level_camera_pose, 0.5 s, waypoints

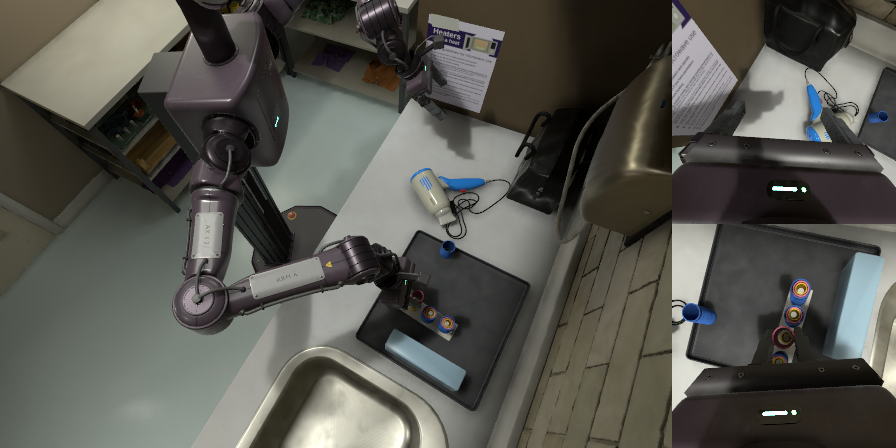R 89 906 242, 48 86 -13, -25 0 -97, 28. L 189 756 736, 64 77 -9, -15 0 -99, 110. Base. Camera 1907, -11 89 45, 99 12 0
R522727310548586487475500403028 L547689434564577491485500401110 B500500500

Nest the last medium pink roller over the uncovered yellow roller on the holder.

R522727310548586487474500403024
